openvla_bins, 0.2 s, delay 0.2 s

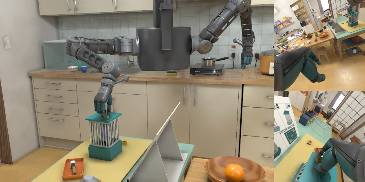R -144 115 1327, 4 97 25, -42 24 -88, 14, tips 15 25 124, 15 64 126, 6 43 74, -10 40 66. L 716 -164 1931, -14 96 24, 9 -23 97, 23, tips 15 -20 124, 15 -73 125, 7 -43 74, -10 -40 66. Base. Camera 644, -3 -97 -23

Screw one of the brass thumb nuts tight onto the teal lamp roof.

128 128 128 130 217 151 0 128 130 128 127 127 128 128 128 127 128 128 127 128 128 128 128 128 128 62 128 128 128 128 128 128 128 128 128 128 128 128 128 128 128
